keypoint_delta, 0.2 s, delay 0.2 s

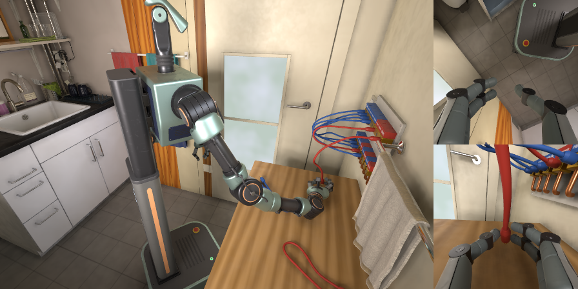R 500 700 822, 55 11 83, 83 -20 -52, 16, tips 0 -18 145, 12 17 146, -12 15 147. L -113 793 1184, 0 100 0, -83 0 -56, 29, tips 0 24 146, 12 -23 147, -12 -23 146. Base. Camera 1523, -1 51 86, 100 2 0

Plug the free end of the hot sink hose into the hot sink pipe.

R500500500504499498497501502t500499500i500493500m500500499 L500500500504500502496500497t500500500i500500500m500500500 B500500500
